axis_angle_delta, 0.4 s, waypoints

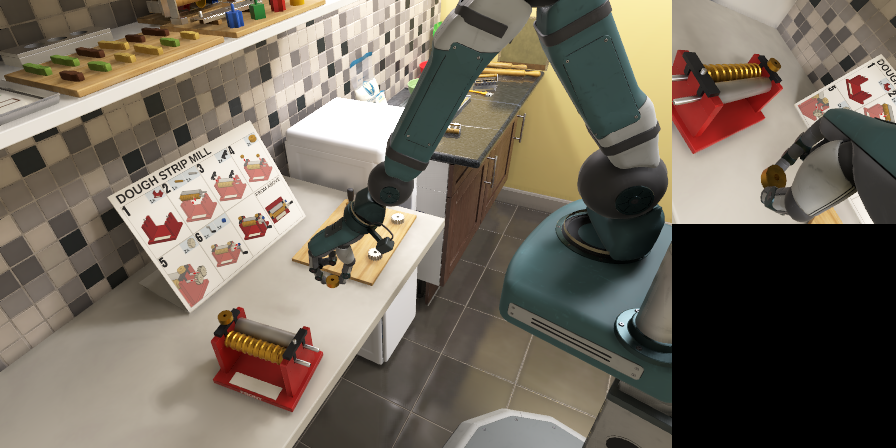R 426 275 989, 2 -2 -100, 79 61 0, 10, tips 15 29 124, 16 64 125, 7 45 63. Base. Camera -51 699 1585, 59 -55 -59, -72 -69 -8

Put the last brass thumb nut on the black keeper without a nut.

position: -3.8 11.7 2.1; rotation: 0.02 0.02 1.00 13.1; gripper: 0.0; thumb: 0.1 1.2 -0.3; index: 0.2 -1.2 -0.3; middle: 0.0 0.0 0.0
base: 0.0 0.0 0.0
